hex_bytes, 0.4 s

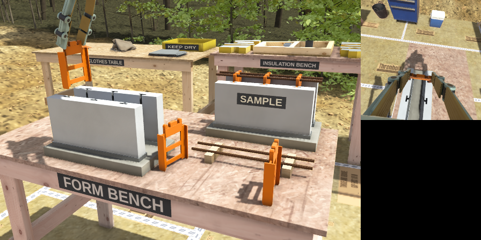R -340 108 1094, -39 90 18, 43 0 90, 74. Base. Camera 1185, -1 33 94, 100 3 0

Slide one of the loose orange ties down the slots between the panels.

7F280684E8057FB7EBA53800800800
